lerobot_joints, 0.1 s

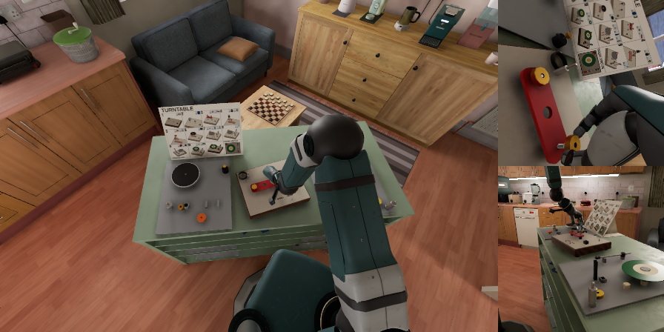R joints -43 56 115 -33 -33, 445 353 104, 35 -13 -93, 35 94 0, 11, tips 15 28 124, 15 64 126, 7 44 66. Torso joints 845. Base. Head 32 58. Camera -2 210 943, 45 28 -85, 53 -85 0
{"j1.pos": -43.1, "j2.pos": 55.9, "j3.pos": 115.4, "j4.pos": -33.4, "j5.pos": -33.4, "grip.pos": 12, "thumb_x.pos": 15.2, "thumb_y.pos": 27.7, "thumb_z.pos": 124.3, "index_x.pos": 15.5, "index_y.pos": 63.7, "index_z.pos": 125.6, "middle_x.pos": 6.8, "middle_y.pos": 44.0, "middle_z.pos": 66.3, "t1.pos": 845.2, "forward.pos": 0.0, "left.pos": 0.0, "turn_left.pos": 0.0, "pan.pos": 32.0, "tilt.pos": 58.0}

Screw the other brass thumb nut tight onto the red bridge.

{"j1.pos": -43.1, "j2.pos": 56.6, "j3.pos": 115.1, "j4.pos": -33.8, "j5.pos": -33.4, "grip.pos": 0, "thumb_x.pos": 16.1, "thumb_y.pos": 33.2, "thumb_z.pos": 123.2, "index_x.pos": 16.2, "index_y.pos": 58.2, "index_z.pos": 124.3, "middle_x.pos": 6.8, "middle_y.pos": 44.1, "middle_z.pos": 65.9, "t1.pos": 845.3, "forward.pos": 0.0, "left.pos": 0.0, "turn_left.pos": 0.0, "pan.pos": 32.2, "tilt.pos": 58.0}
